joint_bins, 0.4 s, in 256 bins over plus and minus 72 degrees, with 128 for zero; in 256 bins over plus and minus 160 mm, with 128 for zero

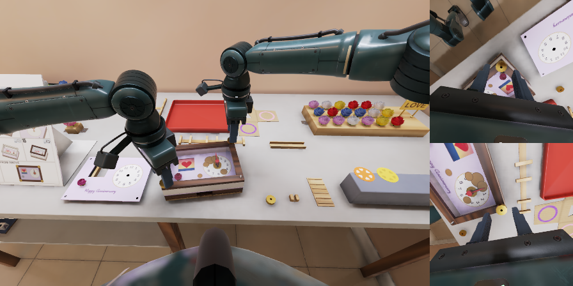R joints 105 14 -111 76 108 -77 145, 523 -51 103, 0 0 -100, 100 4 0, 43. L joints 90 41 -87 121 91 -92 -149, 370 124 104, 0 0 -100, 75 66 0, 45. Torso joints 326. Base. Head 0 44. Camera 111 0 458, 72 0 -69, 0 -100 0

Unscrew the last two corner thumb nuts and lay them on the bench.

127 127 126 128 127 131 154 82 125 129 126 128 124 131 109 82 128 128 128 128 128 128
